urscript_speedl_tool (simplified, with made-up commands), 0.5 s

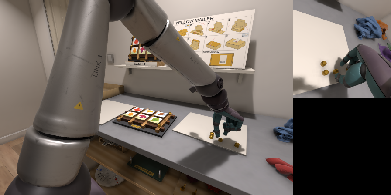R 294 289 451, 0 100 0, 95 0 32, 12, tips 15 28 124, 15 66 126, 6 43 74, -10 40 66, -22 39 59. Base. Camera 1153, 0 30 96, 100 1 0

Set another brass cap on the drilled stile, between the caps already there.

speedl(in_tool([-0.002, -0.001, 0.035, 0.00, 0.00, 0.00]), a=5)
rq_move(216)
set_thumb([0.000, -0.004, 0.000])
set_index([0.000, 0.005, 0.000])
set_middle([0.000, 0.000, 0.000])
set_ring([0.000, 0.000, 0.000])
set_little([0.000, 0.000, 0.000])
set_base([0.000, 0.000, 0.000])
